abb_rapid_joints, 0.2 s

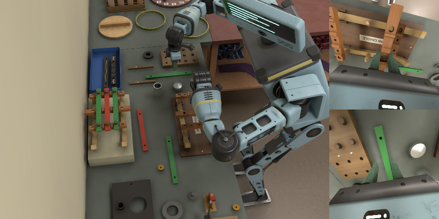R joints 98 60 -78 113 79 -90 52, 461 -300 56, 0 0 -100, 0 100 0, 33. L joints 109 29 -81 119 86 -98 88, 402 82 125, 0 0 -100, 3 100 0, 21. Torso joints 394. Base. Camera 661 1141 1459, -6 -63 -77, -99 12 -2
T_ROB_R: MoveAbsJ [98.1,59.5,-77.8,112.9,79.0,-89.5,52.5], vmax, fine, tool0;
T_ROB_R: g_MoveTo 33.3;
T_ROB_L: MoveAbsJ [109.2,28.8,-80.6,119.2,85.9,-98.2,87.8], vmax, fine, tool0;
T_ROB_L: g_MoveTo 21.0;
Set_torso [393.8];
Set_base [0.0,0.0,0.0];

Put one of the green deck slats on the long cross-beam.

T_ROB_R: MoveAbsJ [98.1,59.5,-77.8,112.9,79.1,-89.5,52.3], vmax, fine, tool0;
T_ROB_L: MoveAbsJ [107.4,28.3,-81.6,119.3,84.2,-97.2,89.7], vmax, fine, tool0;
T_ROB_L: g_MoveTo 0.1;
